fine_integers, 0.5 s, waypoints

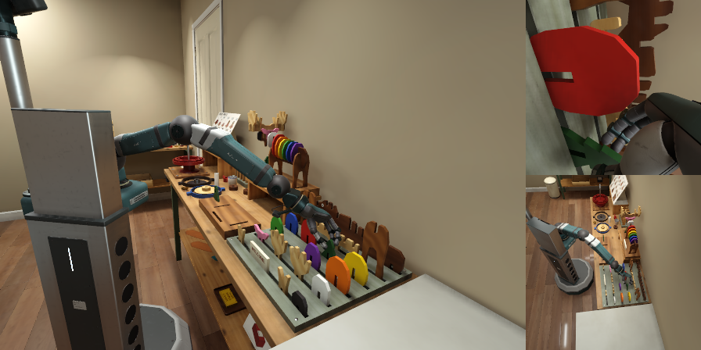R -54 -802 849, -56 -40 -73, 58 -81 0, 24, tips 15 27 124, 24 66 125, 7 67 125. Base. Camera -777 -670 1254, 96 11 -26, 12 -99 3
-5412,-80195,84931,26010,8361,-10275,2409,1514,2738,12411,2374,6638,12530,659,6657,12540,0,0,0

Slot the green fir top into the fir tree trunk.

-5401,-80198,84926,26013,8369,-10269,839,1524,3470,12415,2378,5727,12539,659,5742,12548,-1,0,-1
